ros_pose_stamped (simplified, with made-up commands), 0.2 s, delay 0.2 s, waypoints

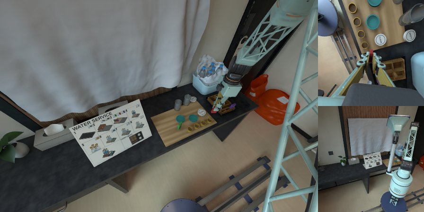R 755 141 127, -2 1 -100, 88 47 -1, 12. Base. Camera 49 246 820, 58 30 -76, 46 -89 0
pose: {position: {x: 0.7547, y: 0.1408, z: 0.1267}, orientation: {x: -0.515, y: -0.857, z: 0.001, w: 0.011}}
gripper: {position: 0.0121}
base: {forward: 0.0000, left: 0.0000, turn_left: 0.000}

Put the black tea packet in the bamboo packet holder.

pose: {position: {x: 0.8322, y: 0.0755, z: 0.1189}, orientation: {x: -0.409, y: -0.912, z: 0.003, w: 0.001}}
gripper: {position: 0.0114}
base: {forward: -0.0001, left: -0.0001, turn_left: 0.001}
